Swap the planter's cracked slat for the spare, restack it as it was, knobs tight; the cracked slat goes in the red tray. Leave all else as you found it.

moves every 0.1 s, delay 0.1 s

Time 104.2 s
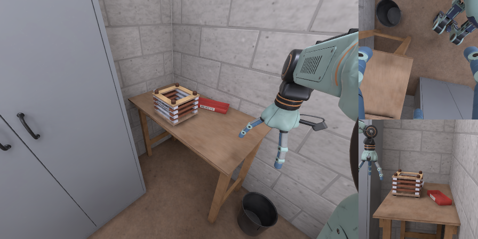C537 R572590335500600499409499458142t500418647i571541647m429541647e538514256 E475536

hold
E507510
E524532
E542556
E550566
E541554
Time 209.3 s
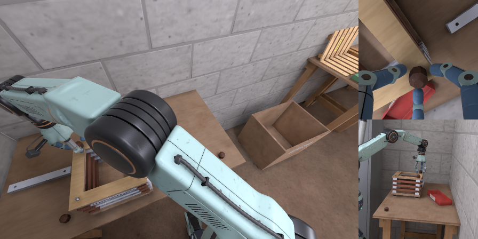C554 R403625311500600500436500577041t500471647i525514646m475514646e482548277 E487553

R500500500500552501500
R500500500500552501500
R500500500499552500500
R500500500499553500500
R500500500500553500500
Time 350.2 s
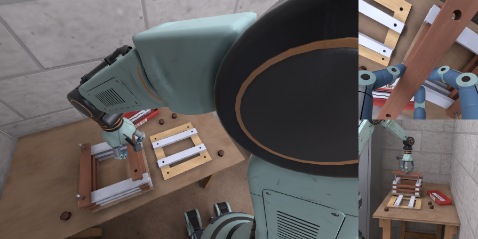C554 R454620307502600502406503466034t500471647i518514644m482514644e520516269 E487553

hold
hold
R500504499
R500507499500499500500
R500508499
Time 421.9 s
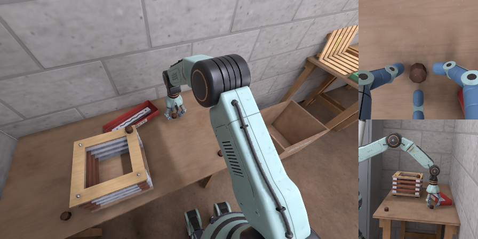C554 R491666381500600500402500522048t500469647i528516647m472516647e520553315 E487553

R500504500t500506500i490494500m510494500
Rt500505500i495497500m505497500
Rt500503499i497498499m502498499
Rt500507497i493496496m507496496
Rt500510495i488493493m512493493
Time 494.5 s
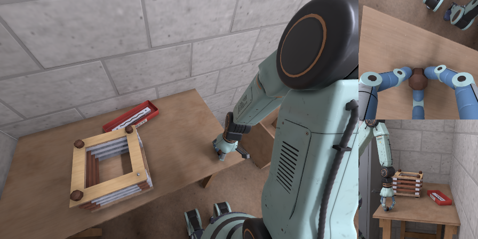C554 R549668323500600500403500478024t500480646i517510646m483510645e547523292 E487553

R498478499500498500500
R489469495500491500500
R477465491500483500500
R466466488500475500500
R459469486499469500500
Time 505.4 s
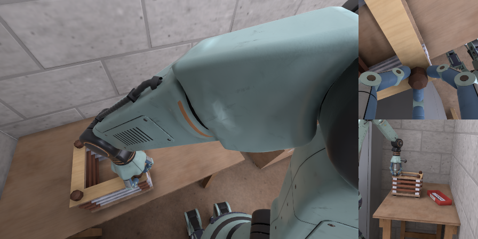C554 R464625286500600500582500443029t500478647i520511646m481511647e530511261 E487553

R500500500500529500500t500505497i494496497m507496496
R500500500499541500500t500506497i493496496m508495496
R500500500499550500500t500507497i492497496m507494496
R500500500500552500500i491498496m507494496
R500499500500553500500t500508497i490497496m509493495
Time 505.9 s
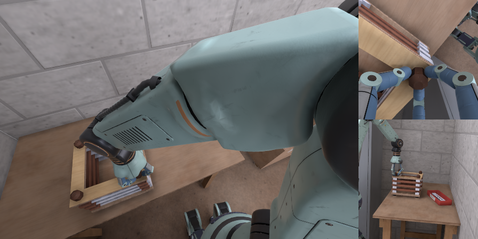C554 R463626286500600500527500404025t500480646i518509646m483511646e530511261 E487553

R500499500500554501500t500509496i489496495m510492494
R500499500500554501500i488496495
R500499499499553500500m510491494
R500499500499553500500
R500499500499553500500i489496495
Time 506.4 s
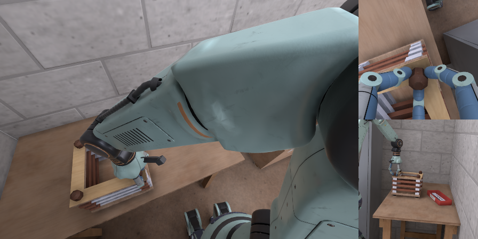C554 R464626286500600500441500419024t500480646i517509645m483510646e530511261 E487553

R500499500500553501500
R500499500500553501500
R500499500499553500500
R500499500499554500500
R500499500500553500500
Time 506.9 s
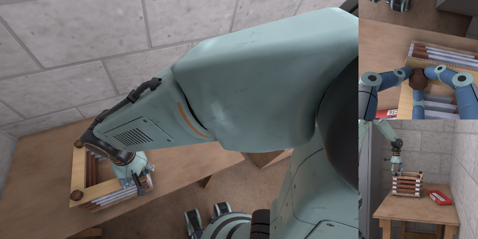C554 R464626286500600500400500506024t500480646i517509646m483510646e530511261 E487553

R500499500500553501500
R500499500500553501500
R500499500499553501500
R500499500499553500500
R500499500500553500500
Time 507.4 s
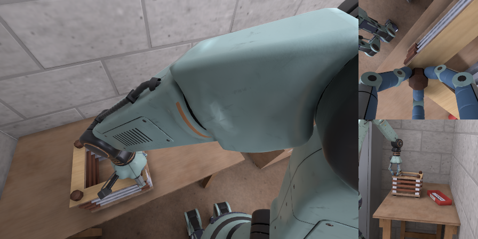C554 R464626286500600500460500592024t500480646i517509646m483510646e530511261 E487553

R500499500500553500500
R501499500500553501500
R501499500500552501500
R500499500500545500500
R500499500500536500500i488497494m510490494
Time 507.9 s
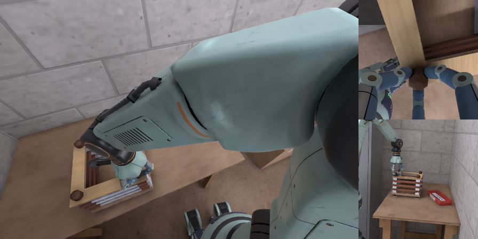C554 R464626286500600500547500588024t500480646i517509646m483510646e530511261 E487553

R501499500500521500500t500507497i490498496m508491496
Rt500505498i493499497m506493497
Rt500506497i492498496
Rt500508497i491497496m508492495
Rt500506498i492498497m507494497
R500499500500499500500t500502499i497499499m502498499
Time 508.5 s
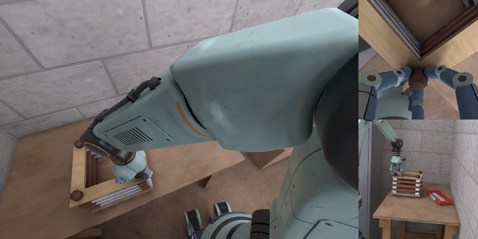C554 R464626286500600500574500567025t500479646i517510646m482509646e530511261 E487553

Rt500499500i501501500m499501500
R500498500500499500500t500497500i503502500m497502500
R500498500500498500500t500495500i504503500m496502500
R500499500500498500500t500493500i506504500m493504500
R500500500500496500500t500495500m495503500
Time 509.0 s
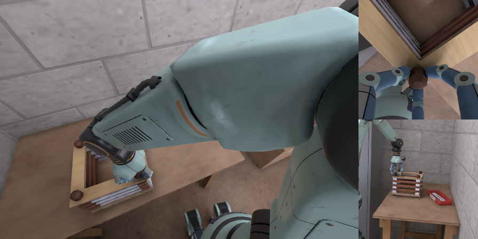C554 R463625286500600500572500569033t500475646i520512646m479511646e530511261 E487553

R500500500500485500500
R501500500500471500500
R501500500501459500500
R500500500501451500500
R499500499500449500500
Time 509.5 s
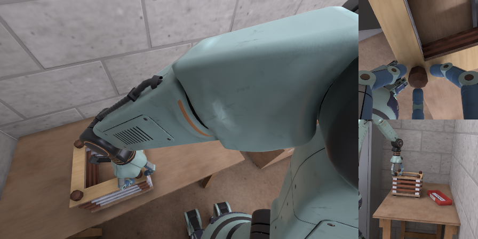C554 R464625286500600500539500592042t500471646i525515646m475514646e530511261 E487553

R500500500500447499500
R500500500500447499500
R500500500500446500500
R500500500500447500500
R500500500501447500500
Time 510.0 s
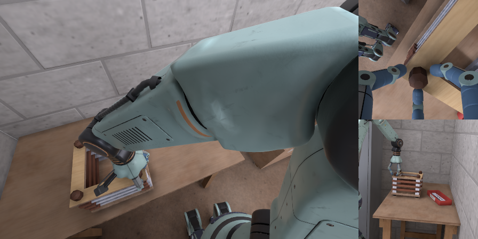C554 R464625286500600500445500583042t500471646i525515646m475514646e530511261 E487553

R500500500501447500500
R500500500500447500500
R500500500500447500500
R500500500501447500500
R500499500501447499500
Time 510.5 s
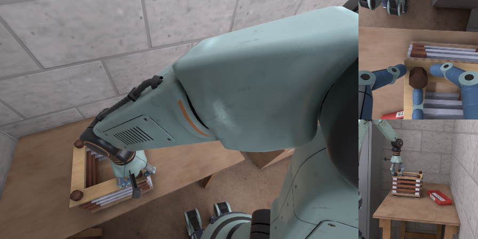C554 R464625286500600500401500489042t500471646i525515646m475514646e530511261 E487553

R500499500501447499500
R500500500500447500500
R500501500500447500500
R500500500501446500500
R500500500501446500500
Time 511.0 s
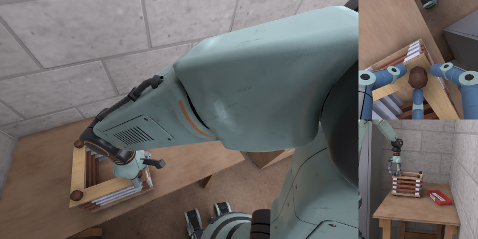C554 R464625286500600500455500410042t500471646i525515646m475514646e530511261 E487553

R500500500500447499500
R500500500500447499500
R500500500501447500500
R500500500501448500500
R500500500500455500500
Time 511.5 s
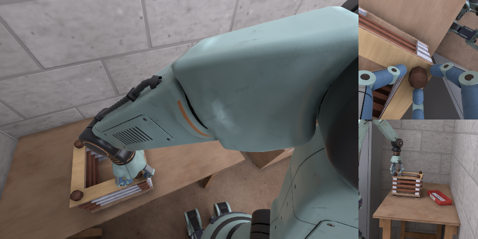C554 R464625286500600500543500410042t500471646i525515646m475514646e530511261 E487553

R500500500500464500500
R500500500500478500500
R500500500500491500500
hold
hold
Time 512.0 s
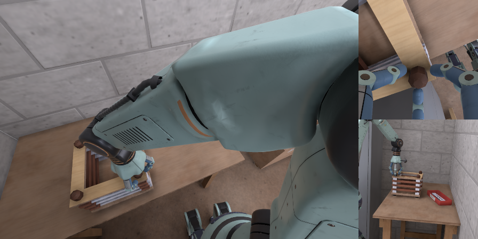C554 R464625286500600500584500446042t500471646i525515646m475514646e530511261 E487553

R500500500500501500500t500505500i496497500m504498500
R500501500500502500500t500509500i492495500
R500501500500502500500t500504500m504498500
R500501500500502500500t500504500i497498500m504498500
R500501500500502500500t500503500i498499500m504498500
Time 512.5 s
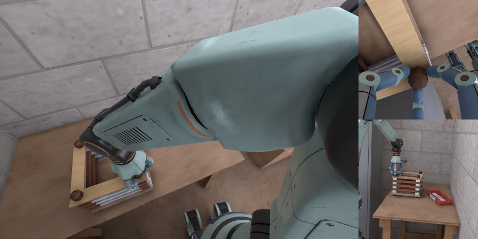C554 R464625286500600500583500445031t500478646i519511646m478512646e530511261 E487553

R500501500500504500500i501500500m504498500
R500500500500515500500t500501499i497498499m502499499
R500500500500529500500t500504498i492495497m506497497
R500500500500541500500t500506497i490494496m508495496
R500500500500549500500i491496496
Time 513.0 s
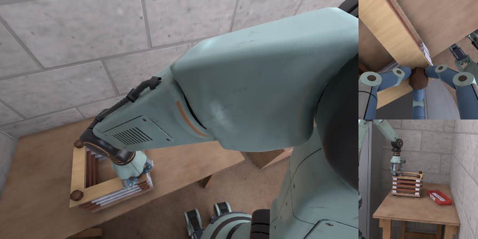C554 R464626286500600500568500426026t500479646i518510646m482511646e530511261 E487553

R500500500500553500500t500507497i490497496m508494496
R500500500499553501500t500508497i489497495m509493495
R500500500499553501500t500509497i487496495m510492495
R499499500500553500500t500509496i486496494m510491494
R499499500500554500500i487495494
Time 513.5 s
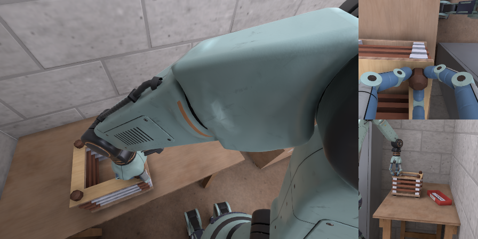C554 R464626286500600500478500402024t500480646i517509646m483511646e530511261 E487553

R499500500499553500500
R499500500499553501500
R499499500500554501500
R499499500500553500500
R499500501499553500500
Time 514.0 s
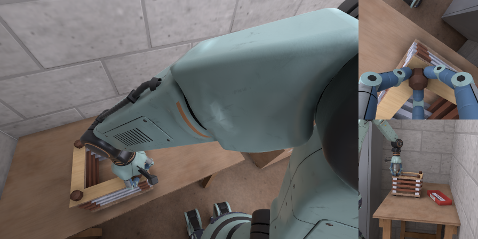C554 R464626286500600500406500467024t500480645i517508646m482510645e530511261 E487553

R500499501499553501500
R500499501500553501500i487497494
R500500501500552500500
R500499501500553500500
R500499501500553500500m510491494
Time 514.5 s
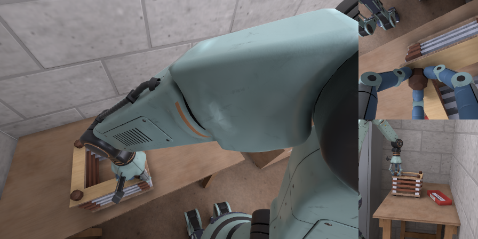C554 R463626286500600500421500562024t500480645i517508646m482510645e530511262 E487553

R501499501500553501500
R501499500500553501500
R501499500499554500500
R501499500499554500500
R501499500500551500500
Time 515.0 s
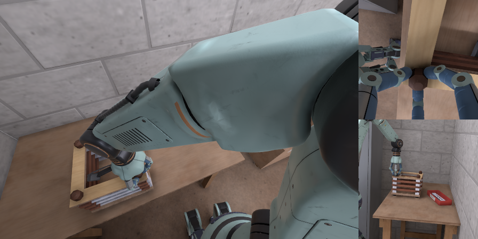C554 R463626286500600500510500600024t500480645i517509646m482510645e530511262 E487553

R501499500500546500500
R501499500500536500500m510490494
R501499500500521500500
R501499499
hold
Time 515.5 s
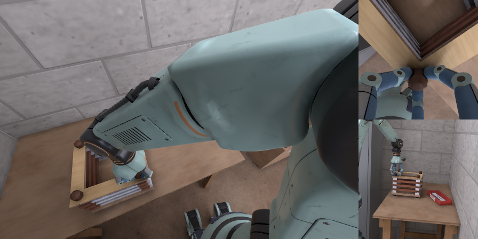C554 R463626286500600500574500567024t500480645i516509646m482509645e530511262 E487553

R501499499500500500500
Rt500507497i490497496m507493496
R501499499500499500500t500502499i497499499m503497499
R501499499500498500500t500499500i501501500m499500500
R501498499500498500500t500497500i503502500m497501500
R501498499500498500500t500495500i504503500m496502500
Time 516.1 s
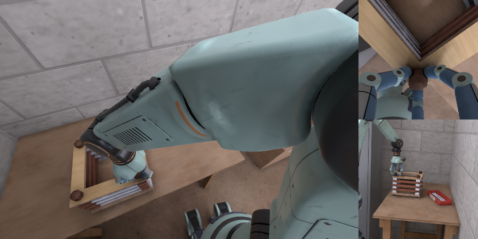C554 R464626286500600500573500568028t500478646i519510646m480510646e530511261 E487553

R500499500500498500500t500493500i507504500m494504500
R500499500500496500500i506504500m496504501
R500500500500484500500t500497501
R500500500501471500500t500499501i501501501
R500500500501459500500
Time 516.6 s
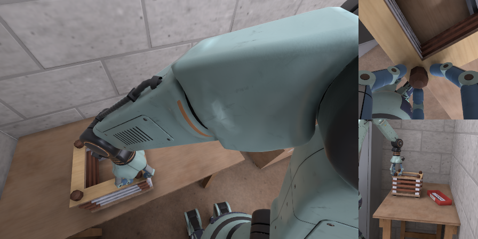C554 R464625286500600500560500580042t500471646i525514646m476514647e530511261 E487553

R500500500500451500500
R500500500500448499500
R500500500501447499500
R500500500500448500500
R500500500500447500500
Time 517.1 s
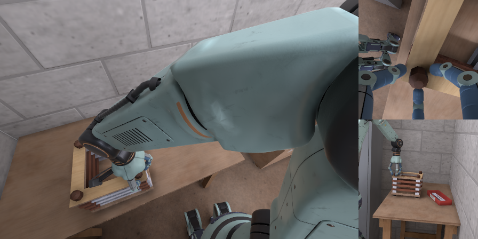C554 R464625286500600500472500596042t500471647i525514647m475514647e530511261 E487553

R500500501500447500500
R500500500500447500500
R500500500501447500500
R500500500501447500500
R500500500501447499500
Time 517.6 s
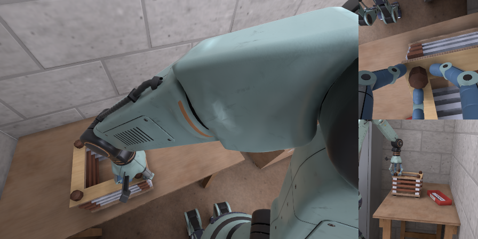C554 R464625286500600500404500528042t500471647i525514647m475514647e530511261 E487553

R500500500500448499500
R499500500500447500500
R500500500500447500500
R500500500501447500500
R500500500501447500500
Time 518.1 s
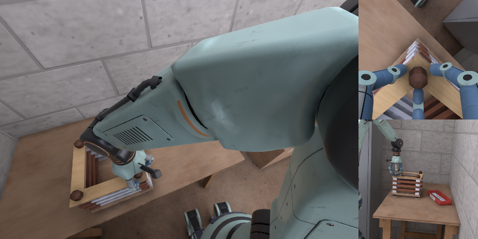C554 R463625286500600500431500427042t500471647i525514647m475514647e530511261 E487553

R500500500501447500500
R500500500500447499500
R500500500500447499500
R500500500501447500500
R500500500501447500500
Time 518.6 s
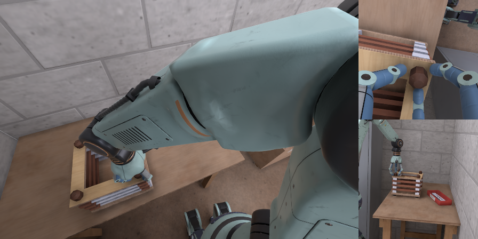C554 R463625286500600500515500401042t500471647i525514647m475514647e530511261 E487553

R500500500500449500500
R500500500500455500500
R500500500500464500500
R500500500500479500500
R500500500500491500500
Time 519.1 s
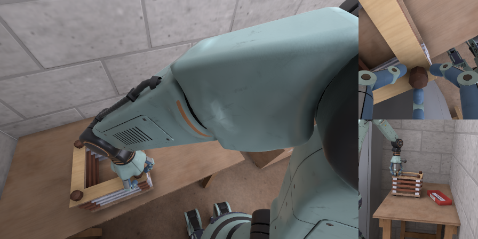C554 R463625286500600500582500442042t500471647i525514647m475514647e530511261 E487553

hold
hold
R500500500500501500500t500505500i494497500m504497500
R500500500500502500500
R500501500t500505500m504497500
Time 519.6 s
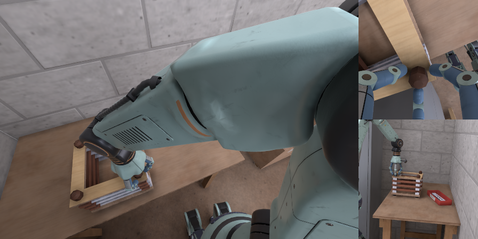C554 R463625286500600500584500445037t500473647i523513647m477513647e530511261 E487553

R500501500500502500500t500505500i495497499m505498500
Rt500502499i496498498m503499499
R500501500500504500500t500509496i487492494m512493495
R500501500500515500500t500516492i478487487m520488488
R500500500500527500500i479488488m519489489
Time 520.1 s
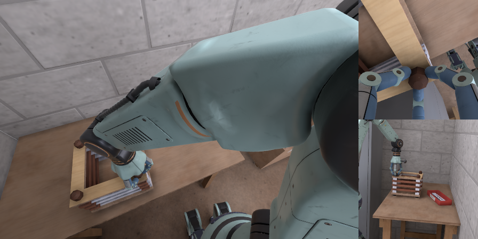C554 R464626286500600500577500436024t500480645i517509646m483510646e530511262 E487553

R500500500500538500500
R500499500500546500500
R500499500500549500500t500515493i478489487m519489489
R500499500500550500500t500517492i476487485m522488487
R500499500500550501500t500519490i473486482m524486484
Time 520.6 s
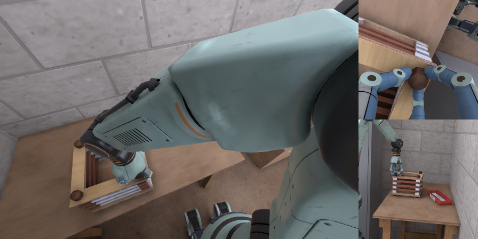C554 R464626286500600500512500401023t500480645i517509646m483510645e530511262 E487553

R500499500499549501500t500520489i472485481m525486483
R500499500499550500500
R500499500500549500500
R500499500500549500500
R500499500499550501500
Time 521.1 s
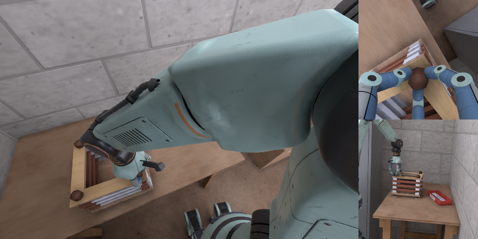C554 R464626286500600500427500431023t500481645i516509646m483509645e530511261 E487553

R500499500499550501500
R500499500500550500500
R500499500500550500500
R500499500500550500500
R500499500499550500500
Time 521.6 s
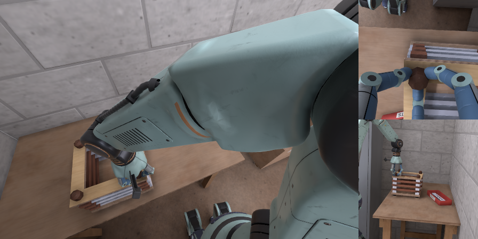C554 R464626286500600500402500518023t500481645i516509646m483510645e530511262 E487553

R500499500499550501500
R500499500500550501500
R500499500500550500500
R500499500500550500500
R500499500500550500500
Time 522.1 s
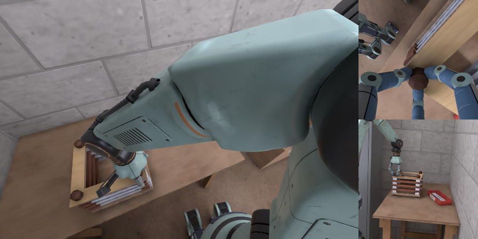C554 R464626286500600500465500594022t500481645i516509646m483509645e530511262 E487553

R500499500500548500500
R500499500500545501500
R500499500500541501500
R500500500499536500500
R500500500499532500500t500514494i478488487m519490489
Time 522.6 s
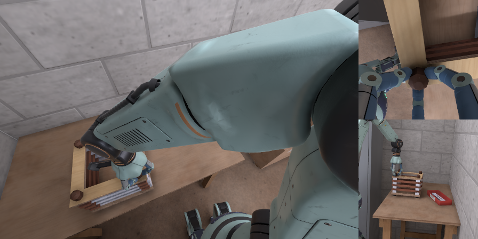C554 R464626286500600500538500592022t500481645i516509646m483509645e530511262 E487553

R500500500500528500500t500512495i479489488m518491491
R500500500500522500500
R500500500500517500500t500513494
R500500500500509500500t500516492i476488485m520489488
Rt500518491i473487483m522487486
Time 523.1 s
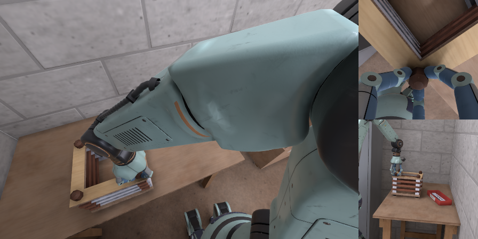C554 R464626286500600500573500568023t500480645i517509646m484510645e529511262 E487553

Rt500520490i470486480m524485484
hold
R500500500500502500500
R500500500500509500500
R500500500500516500500
R500500500500519500500
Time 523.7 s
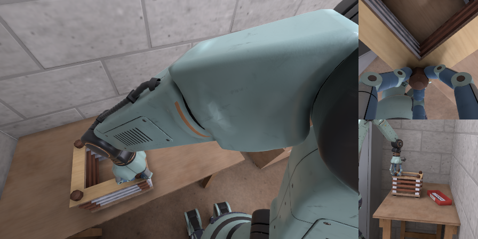C554 R464626286500600500579500561023t500481645i517509646m484510645e530511262 E487553

R500500501500519500500
R500500501500512500500
hold
Ri470488480m523484484
hold
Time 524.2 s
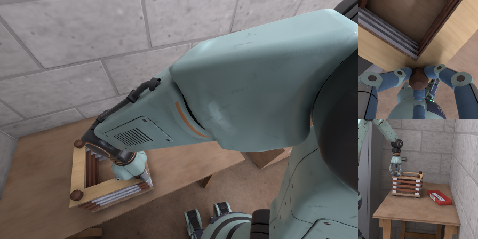C554 R464626286500600500590500543023t500481645i517508646m485511645e530511262 E487553

Rt500515493i476490486m518487489
R500499501t500505498i491496496m506496497
Rt500499500i501500500m499501500
R500499500t500497500i503501500m498502500
R500498500t500495500i504502500m496502500
Rt500482500i516510500m484508500
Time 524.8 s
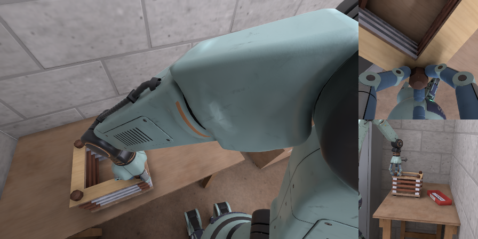C554 R464626286500600500590500543028t500478646i520509646m482512646e530511262 E487553

R500497500t500473500i524516499m476513500
R500492500t500479501i519513500m479511501
R500485500
R501477500i503502500m495502500
R502472499
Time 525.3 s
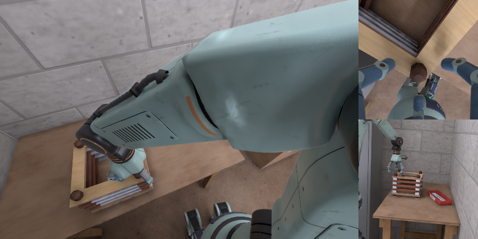C554 R464620286500600500590500543080t500452647i542524646m459524647e533510260 E487553

R504470497
R507472496
R506477496
R505483497
R502491498
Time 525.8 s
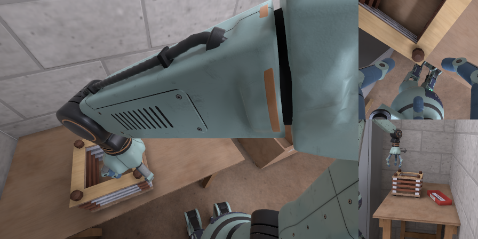C554 R466606284500600500590500543080t500452647i542524646m458524646e542508256 E487553

hold
hold
hold
hold
hold
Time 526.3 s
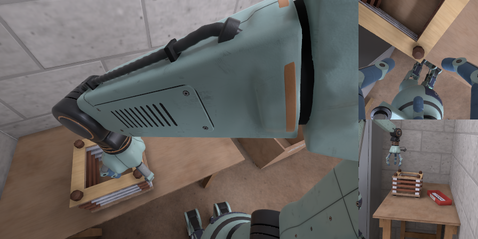C554 R466605284500600500590500543080t500452647i542524646m458524646e542508256 E487553

hold
hold
hold
hold
hold
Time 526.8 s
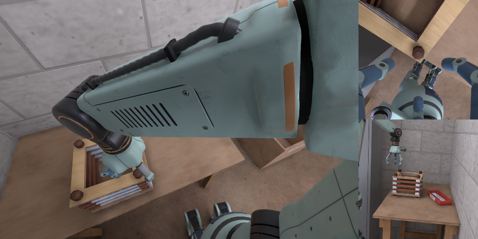C554 R466605284500600500590500543080t500452647i542524646m458524646e542508256 E487553

done
